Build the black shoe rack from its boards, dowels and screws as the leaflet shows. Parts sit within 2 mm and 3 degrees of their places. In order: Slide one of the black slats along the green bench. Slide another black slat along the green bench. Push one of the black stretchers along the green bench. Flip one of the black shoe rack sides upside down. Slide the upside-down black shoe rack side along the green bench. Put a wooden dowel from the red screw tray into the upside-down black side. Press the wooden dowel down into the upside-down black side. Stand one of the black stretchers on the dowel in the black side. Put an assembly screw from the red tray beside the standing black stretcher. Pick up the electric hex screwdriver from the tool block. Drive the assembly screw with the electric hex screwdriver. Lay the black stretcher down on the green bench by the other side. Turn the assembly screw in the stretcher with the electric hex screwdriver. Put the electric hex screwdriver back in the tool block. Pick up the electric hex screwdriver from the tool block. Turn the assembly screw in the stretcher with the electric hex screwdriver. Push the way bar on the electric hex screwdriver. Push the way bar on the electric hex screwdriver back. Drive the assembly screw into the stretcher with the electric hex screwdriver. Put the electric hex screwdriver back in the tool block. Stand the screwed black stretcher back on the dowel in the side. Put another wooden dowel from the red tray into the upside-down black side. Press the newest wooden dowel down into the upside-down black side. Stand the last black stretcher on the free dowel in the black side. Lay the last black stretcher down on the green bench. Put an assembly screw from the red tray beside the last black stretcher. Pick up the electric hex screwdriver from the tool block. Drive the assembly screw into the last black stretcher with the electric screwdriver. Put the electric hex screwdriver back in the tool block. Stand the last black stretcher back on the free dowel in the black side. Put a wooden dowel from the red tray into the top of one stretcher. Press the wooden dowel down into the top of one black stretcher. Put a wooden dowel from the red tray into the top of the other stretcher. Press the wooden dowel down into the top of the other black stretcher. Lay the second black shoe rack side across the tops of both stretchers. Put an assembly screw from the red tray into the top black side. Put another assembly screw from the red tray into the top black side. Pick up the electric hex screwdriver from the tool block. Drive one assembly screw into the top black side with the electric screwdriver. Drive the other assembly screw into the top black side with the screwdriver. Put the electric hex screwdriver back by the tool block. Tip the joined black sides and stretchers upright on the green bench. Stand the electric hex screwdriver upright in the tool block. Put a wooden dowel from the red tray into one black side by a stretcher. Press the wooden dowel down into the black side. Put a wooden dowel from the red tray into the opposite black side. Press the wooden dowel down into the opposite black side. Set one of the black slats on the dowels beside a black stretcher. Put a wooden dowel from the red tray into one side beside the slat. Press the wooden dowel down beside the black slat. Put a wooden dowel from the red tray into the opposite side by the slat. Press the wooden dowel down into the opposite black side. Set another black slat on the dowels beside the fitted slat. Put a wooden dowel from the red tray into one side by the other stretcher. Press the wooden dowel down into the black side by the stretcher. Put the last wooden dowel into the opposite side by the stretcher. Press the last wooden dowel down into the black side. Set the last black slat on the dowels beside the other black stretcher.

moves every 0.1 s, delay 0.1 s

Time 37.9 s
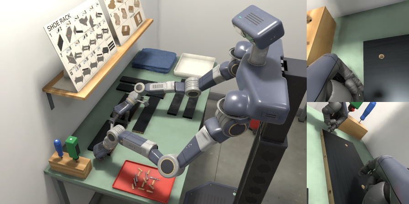C537 R454765538474594479427466440047t515504624i515589625m506544575r490540566l479539560e560715559 L441769483516595526598482507000t521456580i517452625m506456574r490460566l478461560e521715422

R501500496 L502499504
R501500495 L502499505
R500501495 L502499505
R501501496t503503501 L502499505
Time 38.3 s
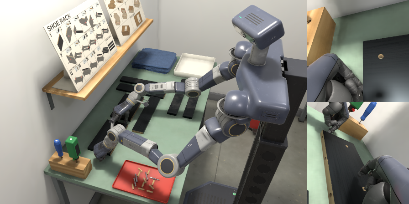C537 R453765537474594479427466440049t513502624i515589625m506544575r490540566l479539560e560715558 L441769484516595526598482507000t521456580i517451625m506456574r490460566l478461560e521715423

R501501497t504505501
R501501497t505506501 L503500505i500503499
Rt506507501
Rt507508501 Li501504499
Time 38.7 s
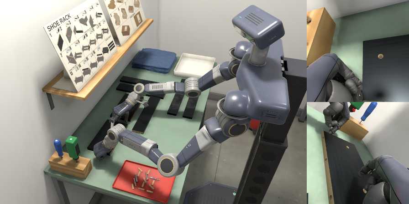C537 R453765536474594479427467440052t512500624i515589625m506544575r490540566l479539560e559715558 L441769485515595526598482508000t521456580i517449625m506456574r490460566l478461560e521715423

Rt507509501 Li501505498
Rt508510501
Rt508511501 Li501505498
Rt508512501 L503499505i500503499
R502500496t508512501 L503498505
R502496495t509513501 L504493505
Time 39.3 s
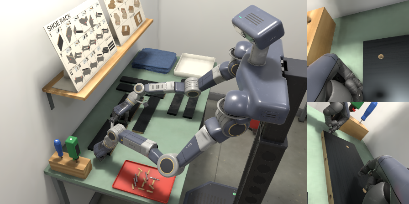C537 R453765537474594480427467440051t513500624i515589625m506544575r490540566l479539560e559715558 L441769484515595526598482508000t521456580i517452625m506456574r490460566l478461560e521715423

R503489495498500501500t509514501 L505486505i500503499
R504477495498499501500 L506476504
R506467494499498501500t509516501 L508467503i501505498
R507459493499497501500 L509460503i501507498
